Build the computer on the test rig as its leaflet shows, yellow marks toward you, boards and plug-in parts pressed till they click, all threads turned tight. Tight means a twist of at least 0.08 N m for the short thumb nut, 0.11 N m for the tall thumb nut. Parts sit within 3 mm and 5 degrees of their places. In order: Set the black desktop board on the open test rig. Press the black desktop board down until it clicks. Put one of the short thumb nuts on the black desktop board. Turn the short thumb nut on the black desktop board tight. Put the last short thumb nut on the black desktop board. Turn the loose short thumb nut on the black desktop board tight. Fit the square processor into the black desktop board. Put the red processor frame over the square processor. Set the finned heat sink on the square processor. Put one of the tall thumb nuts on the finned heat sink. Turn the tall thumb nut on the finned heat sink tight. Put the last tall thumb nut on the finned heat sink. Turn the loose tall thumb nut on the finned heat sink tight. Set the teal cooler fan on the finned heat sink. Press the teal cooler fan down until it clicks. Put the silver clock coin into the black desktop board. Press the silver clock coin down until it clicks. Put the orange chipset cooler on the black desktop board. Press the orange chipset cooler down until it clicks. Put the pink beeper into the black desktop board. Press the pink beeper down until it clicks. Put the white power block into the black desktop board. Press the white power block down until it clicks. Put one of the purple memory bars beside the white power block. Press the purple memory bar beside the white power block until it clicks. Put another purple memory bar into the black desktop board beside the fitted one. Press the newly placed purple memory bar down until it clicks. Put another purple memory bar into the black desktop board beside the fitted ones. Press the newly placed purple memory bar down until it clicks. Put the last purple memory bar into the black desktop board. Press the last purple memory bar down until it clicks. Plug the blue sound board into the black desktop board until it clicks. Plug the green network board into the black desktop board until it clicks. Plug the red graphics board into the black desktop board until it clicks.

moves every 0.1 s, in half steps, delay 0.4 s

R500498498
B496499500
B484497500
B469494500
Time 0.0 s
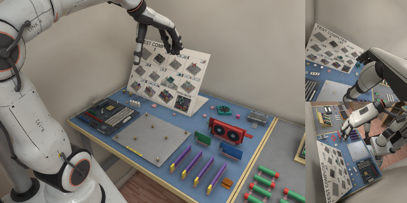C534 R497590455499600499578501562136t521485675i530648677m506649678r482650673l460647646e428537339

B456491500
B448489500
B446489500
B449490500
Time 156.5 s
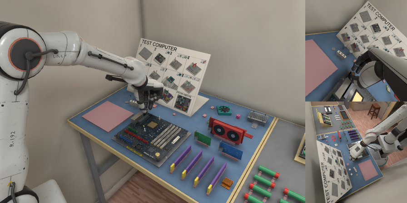C534 R484658463501600499531500595017t521548676i534586678m509585678r486557593l470556584e430544354

R500498498500434502500
R500498498500422502500
R500500498499416504500
R500502498499410504500
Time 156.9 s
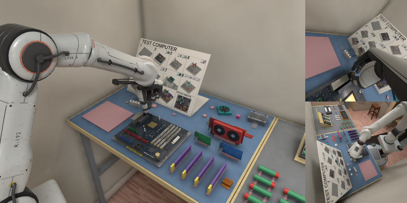C534 R484658464501600500495500600017t521548676i534586678m509585678r486557593l469555585e436547357

R498502498499410504500
R499504496497414503500
R500504498497416503500
R498504498497446503500
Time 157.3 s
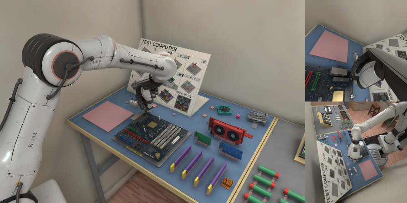C534 R485658464501600501437500578017t521548676i534586678m509585678r486557593l469555585e447557366

R497502497495480503500
hold
hold
R500498498
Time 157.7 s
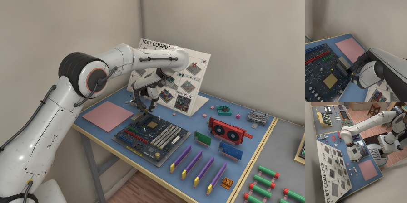C534 R485659464500600502405500532017t521548676i534586678m509585678r486557593l469555585e455572378

hold
Rt500503501i500494500m500495500
R498498498500502500500m500494500
R498498498500506500500t500505500i500493499m500494499
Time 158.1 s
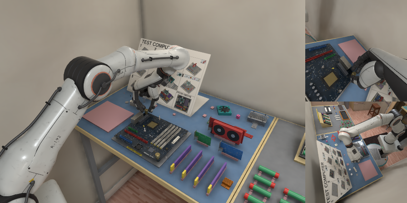C534 R485659464499600500405499531017t521548676i534586678m509585678r486557593l469555585e455574379

R501498496500512500500i500493499m500500499
R501498496502526500500t501509497i499495498m499496498l501500499
R501498496502554498500t502518494i498492497m499490496r500500496l501501496
R501498496500578498500t503526490i497488495m499486494
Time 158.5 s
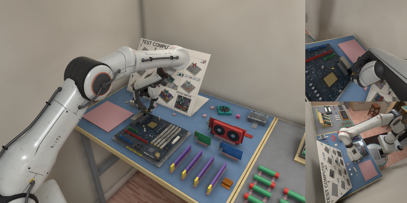C534 R484659464499600500406499533010t521550677i534580679m509581679r486557593l469555585e455574379

R498496498502588500500i497487495r500500496l501501496
R500496498504590499500t504525491r500500496l501501497
R500496498502590498500m499487494r500500496l501501497
R500496498503584497500t507524491r500501496l500501497
